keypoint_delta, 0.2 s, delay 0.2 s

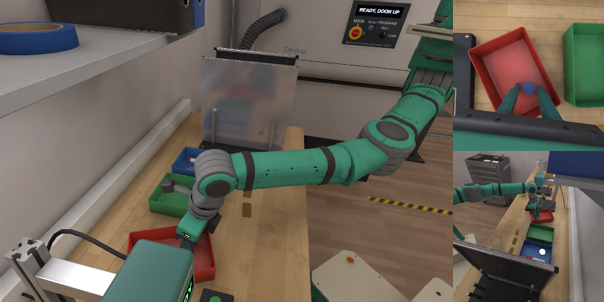R -73 564 404, -24 97 9, 37 0 93, 46. Camera 588, 2 55 84, 100 -4 0

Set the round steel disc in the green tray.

R500467501
